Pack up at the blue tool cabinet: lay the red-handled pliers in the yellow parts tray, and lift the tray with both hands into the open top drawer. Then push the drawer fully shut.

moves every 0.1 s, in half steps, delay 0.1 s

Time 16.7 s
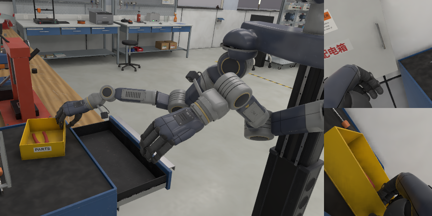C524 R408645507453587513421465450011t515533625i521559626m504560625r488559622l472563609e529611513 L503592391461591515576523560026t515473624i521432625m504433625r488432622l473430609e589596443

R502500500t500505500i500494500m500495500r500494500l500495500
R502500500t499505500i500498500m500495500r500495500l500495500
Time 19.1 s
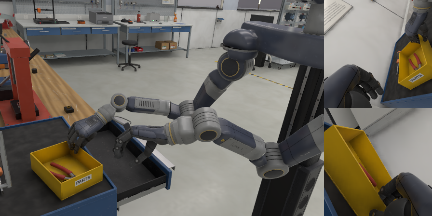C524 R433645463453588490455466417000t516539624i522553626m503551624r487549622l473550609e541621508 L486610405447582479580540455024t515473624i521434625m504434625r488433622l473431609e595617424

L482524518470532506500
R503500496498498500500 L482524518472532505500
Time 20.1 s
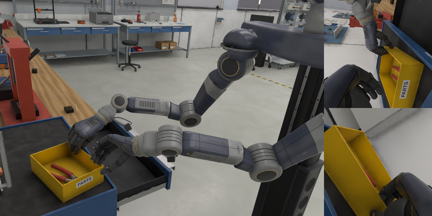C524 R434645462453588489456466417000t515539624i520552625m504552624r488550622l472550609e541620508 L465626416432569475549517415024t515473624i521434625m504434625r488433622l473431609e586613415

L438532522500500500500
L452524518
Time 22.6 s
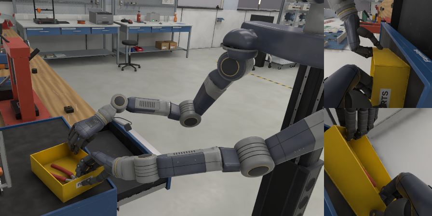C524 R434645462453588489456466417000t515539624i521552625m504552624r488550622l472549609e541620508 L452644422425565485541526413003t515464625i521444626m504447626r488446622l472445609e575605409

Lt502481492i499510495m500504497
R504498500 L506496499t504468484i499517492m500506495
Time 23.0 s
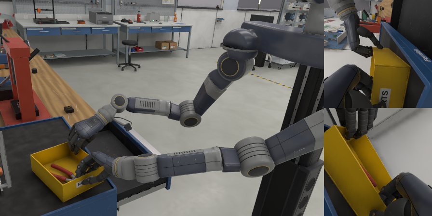C524 R434645462453588489456466417000t515539624i521552625m504551624r488549622l472549609e541621508 L452644421425565484541526413000t515460623i522446624m504448625r487448622l472448609e575605409

R506462499500500502500 L506464503t503472486i498514494m501508496r501507497
R510452503 L511454507502502502500t504469484i497516493m500509496
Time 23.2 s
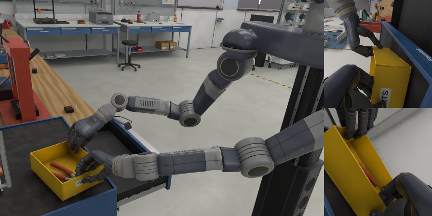C524 R434643462453588489456466417000t515539624i521552625m504551624r488549622l472549609e541620508 L452642421426565484541526413000t516460623i523447624m505448625r487449622l472448609e576605410

R520456514500504502500 L516460516502504502500
R529468527500506500500 L523470527502506502500e510506519
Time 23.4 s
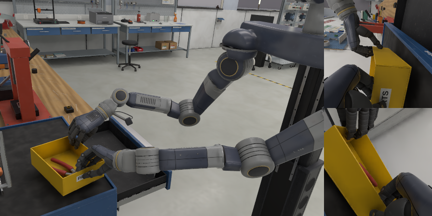C524 R435638463453588490456467416000t515539624i521552625m504551624r488549622l472549609e541620509 L453637422425565484541526413000t515460623i521447624m504448625r487449622l472449609e577606411

R541482539498506500500 L531482539502508502500r502507497
R548492549498508500500 L536492548502508502500
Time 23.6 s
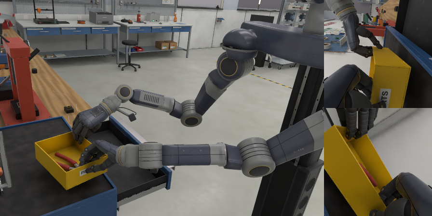C524 R438635467453588492454467417000t515539624i521552625m504551624r488549622l472549609e543621510 L455635426425565486539526412000t515461623i519447624m504448625r487449622l472449609e578607413

R551498552498508500500 L538496552502508502500
R553498552498508500500i499482492r501492495l502500500e551518492 L538498552502510500500
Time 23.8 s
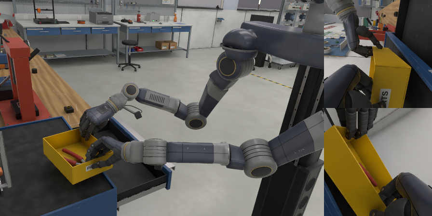C524 R443635473453588493451467419000t515539624i521552625m504551624r488549622l472549609e548623509 L459635431424564488536526411000t515461623i519447624m504448625r488449622l472449609e581609415

R553498552500508500500e549518488 L539498552502510500500
R551498552500508500500e543520473 L539498554502510502500
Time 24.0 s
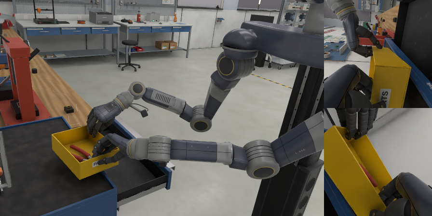C524 R449635479452588495449467421000t515539624i520552625m504551624r488549622l473550609e554625508 L463635437424565491533526409000t515461623i519447624m504448625r488449622l472449609e584611417

R551498552498510500500e537522457 L539500554502510502500
R553500552498510500500e532520452 L539498554502510502500
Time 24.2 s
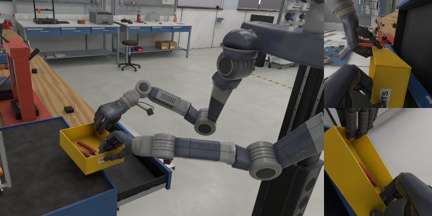C524 R454635485452588496446467422000t515539624i519552625m504551624r488549621l473550609e559627505 L467635443424565494530526408000t515461623i519447624m504448625r488449622l472449609e587613418

R553500552498508500500e526514452 L539498554502510500500
R553498554498508500500e519510457 L539498554502510500500
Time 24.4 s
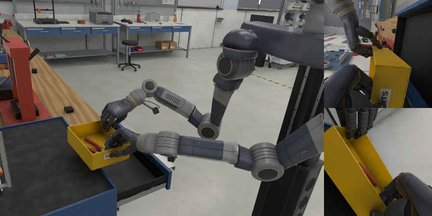C524 R459636492452588498443467424000t515539624i519552625m504551624r488549621l473550609e563630500 L470635449424565496527526407000t515461623i519447624m504449625r488449622l472449609e590615420

R551500552498508500500m501495498r501493496l500499500e514508462 L537498554502510500500
R548500549498508500500e510506469 L536498550502508502500
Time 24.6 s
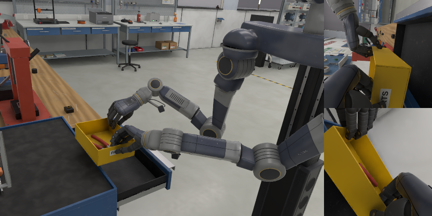C524 R464636498452588499441467426000t515539624i519552625m504551624r488549621l473550609e566631495 L474635455424565499524526406000t515461623i519447624m504449625r488449622l472449609e592616421

R539498536500506500500 L529498537502506502500
R527498523500504500500 L519498524502506500500
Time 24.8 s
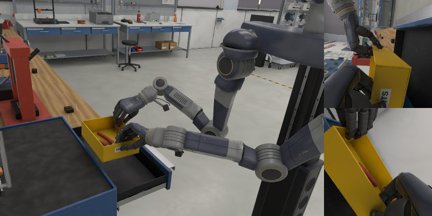C524 R469636504452588501439467428000t515539624i519552625m504551624r488550621l472550609e567632491 L478635460424565501521526406000t515461623i519447624m504449625r488449622l472449609e595617422

R513498510 L512498513
hold
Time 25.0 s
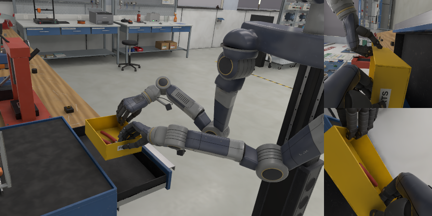C524 R471636506452588502438467429000t515539624i519552625m504551624r488550621l472550609e568632490 L479635462424565502519526406000t515461623i519447624m504448625r488449622l472449609e596617422

R504498498
Lt503469484i501515493m501508496r501507496
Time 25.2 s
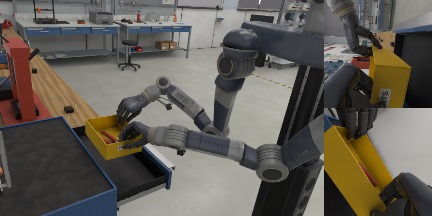C524 R471636506452588502438468429000t515539624i519552625m504551624r488550621l472550609e568632490 L479635462424565502519526406000t515461623i519447624m504449625r488449622l472449609e596618422

R504498498
R502504496498500500500 L502502500500500500500
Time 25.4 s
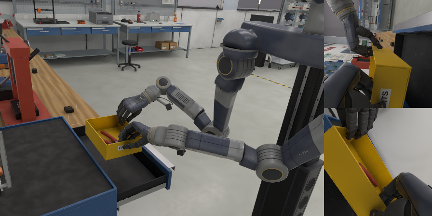C524 R471636506452588502438468429000t515539624i519552625m504551624r488550621l472550609e568632490 L479635462424565502520526406000t515461623i521447624m504449625r488449622l472449609e596618422

R498514496500498498500 L500514498500498498500i498513494m500507496
R498538496 L500538498
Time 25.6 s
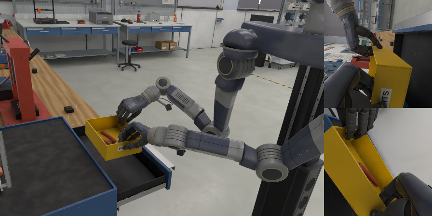C524 R471637506453588502438468429000t515539624i519552625m504551624r488549621l472550609e568632490 L479636462424565502520526405000t516461623i522447624m505449625r488450622l472449609e596617422

R500560496500500498500 L500560498
R503570496 L502570498e497502494
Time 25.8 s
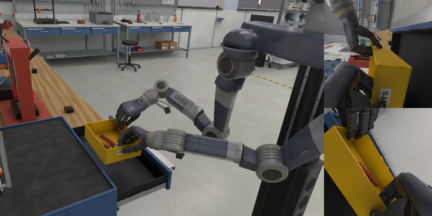C524 R470643506454589502438469428000t515540624i519552625m504551624r488549621l472550609e568632490 L478642462425566501521525406000t515461623i520447624m504448625r488449622l472449609e595617422

R504570498r500494496l501498499 L504570500502500500500
R504572500498500502500 L504570502
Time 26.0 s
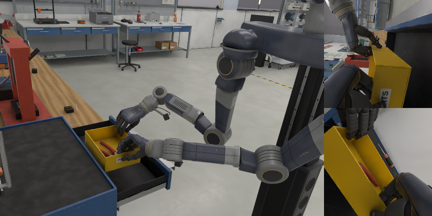C524 R470651505454589502437470428000t515540624i519552625m504551624r488549621l472550609e569632488 L478650462425566501521526406000t515461623i520447624m504448625r488449622l472449609e595618421

R504570498 L504570500
R504564498 L504562500
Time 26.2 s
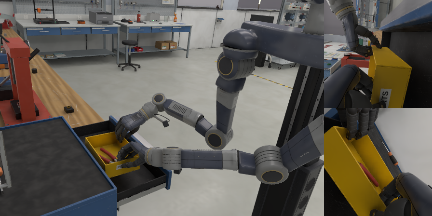C524 R470659506454589502438469428000t515539624i519552625m504551624r487549621l472549609e571632486 L478658462425566501521526406000t515460623i520447624m504448625r488449622l472449609e595618420

R504554498r502495498l501499500 L504552500
R504542498 L504540500
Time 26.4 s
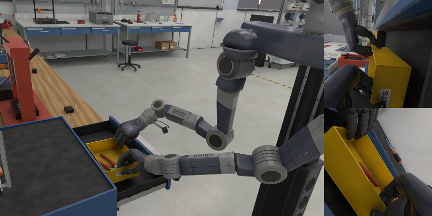C524 R470666505454589502438470428000t515540624i519552625m504551624r487549621l472549609e571632485 L478666462425566501521526406000t515460623i520447624m504448625r488449622l472449609e593617419

R504530500 L504528502
R504518500 L504516502
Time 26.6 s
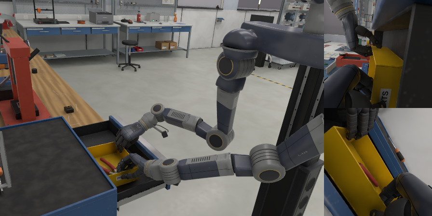C524 R470671505454589502438469428000t515540624i519553625m504551624r488550621l472549609e571632484 L478670462425566501521526406000t515460623i520447624m504448625r488449622l472449609e591616419

R504508498t503526488i501485494m500496498r501495497 L504508500t502476489i500511495m500506497r500505497
Rt501509497i501495498m500499499r500498499l501500500 Lt500492497i500504499m500502499r500502499
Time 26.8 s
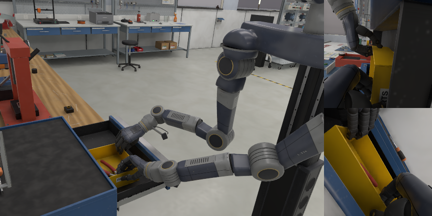C524 R470672506454589502438469428000t515539624i519553625m504551624r488550621l472549609e571632484 L478671462425566501521526406000t515460623i520447624m504448625r488449622l472449609e590615419

Rt500499500i500501500m500501500r500501500l500501500 Lt500501500i500499500m500499500r501500500l500499500
R504502498t500498500i499502500m500502500r500502500l499502500 Lt500502500i500498500m500498500r500498500l500497500
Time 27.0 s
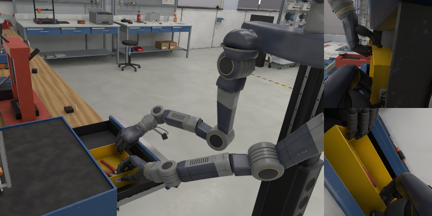C524 R470672506454589502437469428000t515538624i519553626m504552624r488550621l472549609e571632484 L478672462425566501521526406000t515461623i520446625m504448625r487448622l472449609e589614419

Rt500497500i499503500m500503500r500504500l501501499 Lt500503500i500497500m500497500r500497500l500496500
Rt500497500i499504500m500504500r500504500l500503500 Lt501504500i500496500m500496500r500496500l500495500
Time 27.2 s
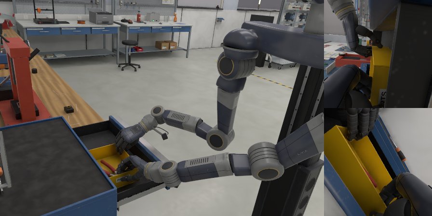C524 R470672505454589502438469428002t515537624i519555626m504553625r488551621l471551609e571632484 L478672462425566502521526406002t514463624i520445625m504446625r488447622l472447609e589614419

Rt500491500i500510500m500510501r500509500l502516500 Lt501508500i500491500m500490500r500489500l500487500
Ri502508500r500508500l501517500 Li501493500
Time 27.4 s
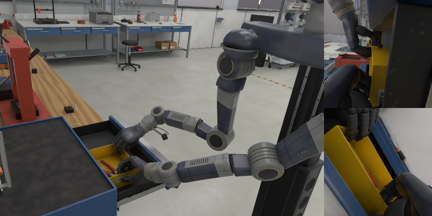C524 R470673505454589501438469428006t515535624i518557626m504556624r488554621l471552609e571632484 L478672462425566502521526406007t515465623i520443625m504444625r488444622l472444609e589615419

Rt500495500r500509500l501510500 Lt500504501i501495501
Rt500499500i502502500m500503500l501504500
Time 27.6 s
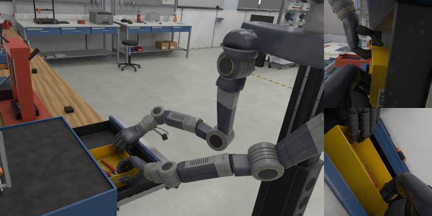C524 R470673505454589501438469428019t515529624i519563626m504562625r488560621l472565609e571632484 L478672462425566502521526406018t515470624i520437625m504437625r488437622l472435609e589615419

Rt500501500l500501500
Rl500501500
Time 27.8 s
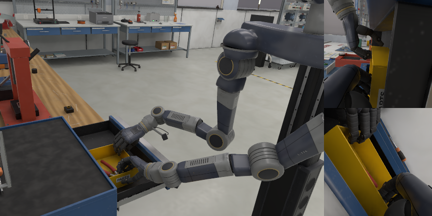C524 R470673505454589501438469428020t515529624i520564626m504564625r488564621l473567609e572632484 L478672462425566502521526406019t515471624i521436626m504436625r488435622l472433609e589615419

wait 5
R502498500
hold
hold
R502484500 L502480500
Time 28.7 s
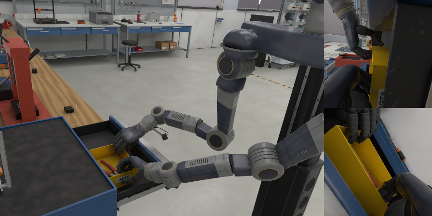C524 R470673505454589501438469428020t515529624i521564626m504564625r488564621l472567609e571632484 L478672462425566502521526406019t515471625i521436626m504436625r488435622l472433609e589615419

R502468500 L504458500
R502448500 L506436497
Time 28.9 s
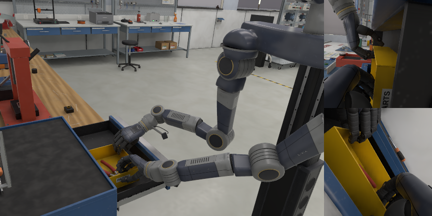C524 R470671506454589502438469428020t515529624i521564626m504564625r488564621l472567609e571632484 L478669462425566502521526406019t515471625i521436626m504436625r488435622l472433609e590615419

R502432500500502500500 L507416495504498500500t500504500i500496500m500496500r500496499l501496500e527516503
R503428508500506502500 L512408484512494499500t500512500i500488500m500488500r500490500l500488500e531516504
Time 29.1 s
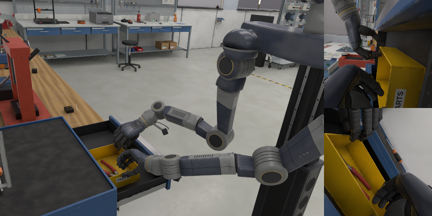C524 R470664506454589502438469428020t515529624i521564626m504564625r488564621l472567609e571632485 L478661461425566502521526406019t515471625i521436626m504436625r488435622l472433609e593617419

R504434518499510506500t500504500i500495500m500496500r500496500l500496500 L520410469520488498500t500520500i500480500m500485501r500483500l499481500e536520500
R504444530497518508500t500505500i500494500m500495500r500495500l500495500 L529414456528482495500m500484500r500487500l500484500
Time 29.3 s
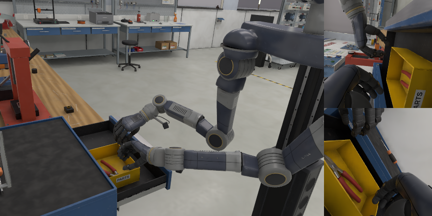C524 R470657507453588503436468430020t515529624i521564626m504564625r488564621l472567609e571632485 L480651459425566503524532408033t515477625i521429626m504429625r488429622l472426610e597619419

R503454538495526511500t500505500i500494500m500495500r500495500l500495500 L534414448535480494500r500489500
R504464550496534515500t500505500i500494500m500495500r500495500l500495500 L537416443538478495500
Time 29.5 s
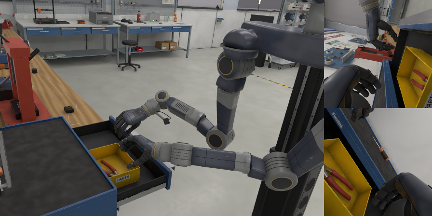C524 R470651511450587506432465436012t515533624i521560626m504561625r488561622l472563609e571632484 L483642454426568506531541414056t515489625i521417626m504419626r488419622l472414610e602622419

R507470558496538517500t500504500i500494500m500495500r500495500l500495500 L535420443538478495500
R514480563496538517500t500504500i500494500m500495500r500495500l500495500 L527438456530484496500
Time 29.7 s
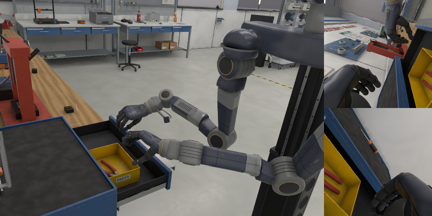C524 R470647517446584511426460447007t515535624i521557626m504558625r488558622l472560609e573632482 L487633448427568509539552424060t515491625i521416626m504416625r488416622l472413609e607625417

R520490564498536516500t500505500i500494500m500495500r500495500l501494500 L519458472520490498500
R531502569498534514500t500505500m500495500r500495500 L510480487510494499500
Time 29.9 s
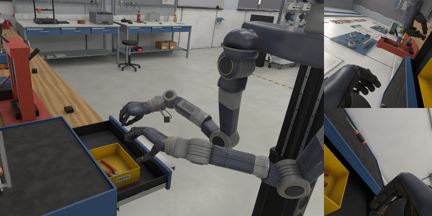C524 R471645524443581518422454458001t515537624i521553626m504555625r488555622l472557609e574632480 L490627444427567512543559432060t515491625i521416626m504416625r488415622l472413609e610626416

R539512572498532514500t500505500 L503494496
R547524575495528513500t501505498i500496498m500498499l500498500
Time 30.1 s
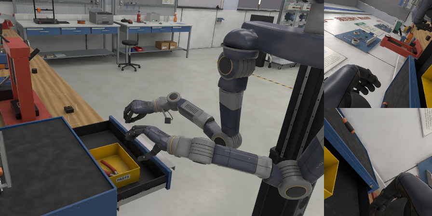C524 R475646532442578524420449469000t515540625i521551626m504552626r487552622l473554609e576632477 L490625443427567513545561434060t515491625i521416626m504416625r488415622l472413609e611627416

R556532576497526512500t501505498i500498499 L502498500500500500500
R555538572497526510500
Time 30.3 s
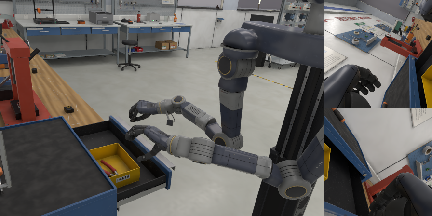C524 R480649541441575529419445479000t515540625i521549625m504551625r488551622l473553609e576632475 L490625443427567513545561434060t515491625i521416626m504416625r488415622l472413609e611627416

R546544561497522508500t501506498m500499500
R527556537499514506500
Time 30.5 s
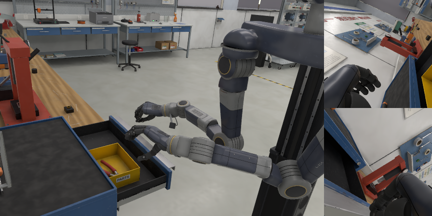C524 R485653549441573534420442487000t514540624i521549625m504551625r488551622l472553609e576632473 L490625443427568513545561434060t515491625i521416626m504416625r488415622l472413609e611627416

R510564515500508504500
R500554504
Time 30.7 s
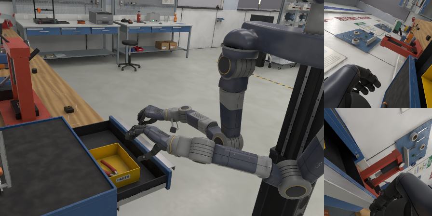C524 R487660553441572536421440491000t514540624i521549625m504550625r488551622l472553609e576632473 L490625443427567513545561434060t515491625i521416626m504416625r488415622l472413609e611627416

R498536496t501505499
R500518496
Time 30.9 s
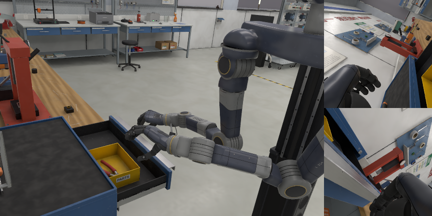C524 R487666553441572537421439491000t514540624i521549625m504550625r488551622l472553609e576632474 L490625443427568513545561434060t515491625i521416626m504416625r488415622l472413609e611627416

hold
Rt501505498i501501500
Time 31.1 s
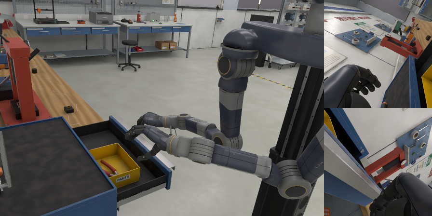C524 R487668552441572537421440491000t514539625i521549625m504550625r488551622l472553609e576632474 L490625443427567513545561434060t515491625i521416626m504416625r488415622l472413609e611627416

Rt501504498
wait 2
R496498497t500505499i500501500
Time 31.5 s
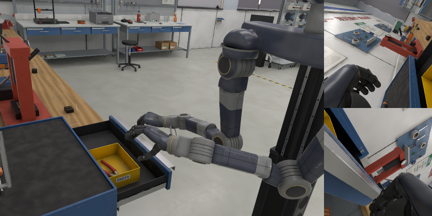C524 R487668552441572537421440491000t514539624i522549625m504550625r488551622l472553609e576632474 L490625443427567513545561434060t515491625i521416626m504416625r488415622l472413609e611627416

R487498492
R478498483
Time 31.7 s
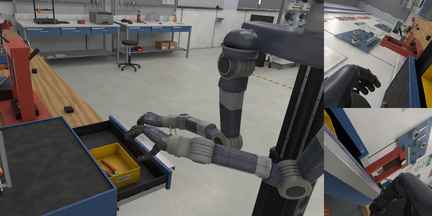C524 R486668552441572537421440491000t514539624i522549625m504550625r488551622l472553609e576632474 L490625443427567513545561434060t515491625i521416626m504416625r488415622l472413609e611627416

R467500476
R456500469t501504499
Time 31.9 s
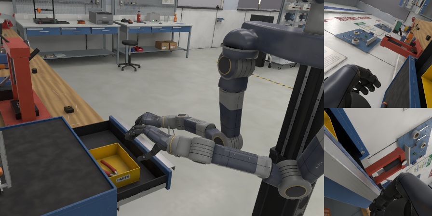C524 R483668550441572537421440491000t514540624i521549625m504550625r488551622l472553609e576632474 L490625443427567513545561434060t515491625i521416626m504416625r488415622l472413609e611627416

R447498464
R433498450t501505498i501505501
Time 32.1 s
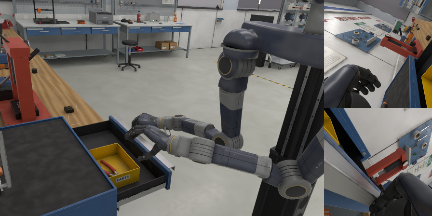C524 R479668548442572537421440492000t513538625i521545624m504550625r488551622l472553609e576632475 L490625443427567513545561434060t515491625i521416626m504416625r488415622l472413609e611627416

R427498446500500500500i501505501
R427498444i501505501 L502500498
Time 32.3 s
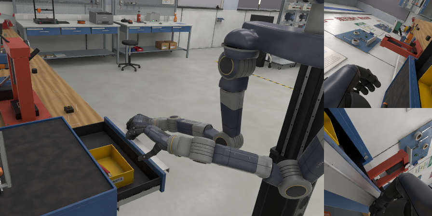C524 R472668543441572537421440492000t513538625i521546624m504550625r488551622l472553609e577632476 L491625443427567513545561434060t515491625i521416626m504416625r488415622l472413609e611627416

R427500444i501505501
R427498446
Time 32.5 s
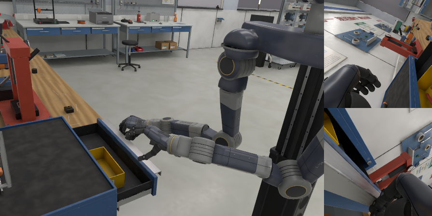C524 R464668538442572537420440492000t513538624i521546624m504550625r488551622l472553609e576632478 L490625443427567513545561434060t515491625i521416626m504416625r488415622l472413609e611627416

R429498446
R429498446 L502500500
